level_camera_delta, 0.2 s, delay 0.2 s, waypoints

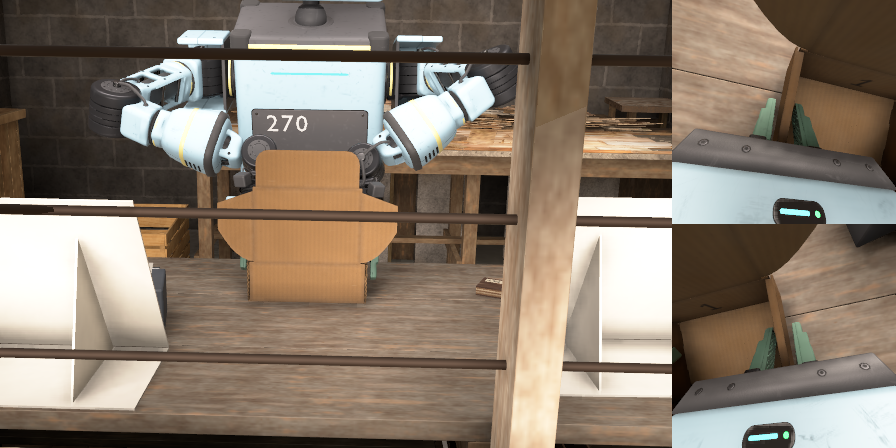R -145 440 1379, -2 85 -53, -100 -1 2, 24. L 57 453 1371, -1 86 -52, -100 0 2, 24. Base. Camera 491, 0 26 97, 100 -1 0

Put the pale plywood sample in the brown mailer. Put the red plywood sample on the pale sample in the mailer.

R437433503500500501540 L547423504499499500537 B500500500
